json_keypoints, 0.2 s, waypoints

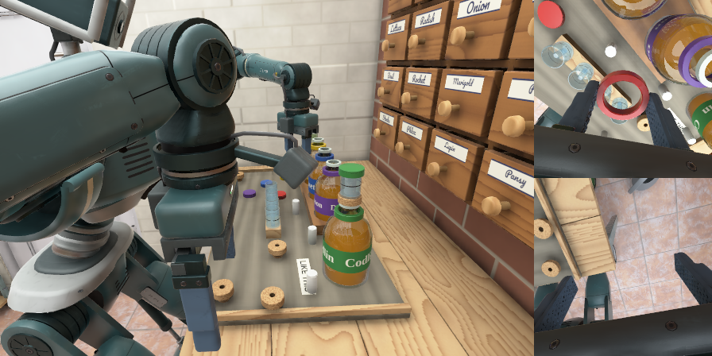R 310 -318 234, 0 0 -100, 0 -100 0, 110. L 442 182 198, 0 -1 -100, 59 -81 1, 54. Base. Camera 371 -546 443, -2 93 -38, 100 0 -5
{"right": {"points": [310.1, -318.1, 353.7, 310.0, -253.0, 233.7, 310.0, -383.0, 233.6]}, "left": {"points": [441.4, 183.0, 318.3, 463.5, 152.2, 198.6, 420.2, 211.7, 197.9]}, "base": [0.0, 0.0, 0.000]}

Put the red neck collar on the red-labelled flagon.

{"right": {"points": [309.8, -318.1, 353.5, 309.7, -253.1, 233.5, 309.8, -383.1, 233.5]}, "left": {"points": [455.3, 232.7, 336.3, 476.3, 204.2, 216.3, 435.8, 261.9, 216.2]}, "base": [-0.1, 0.0, 0.000]}
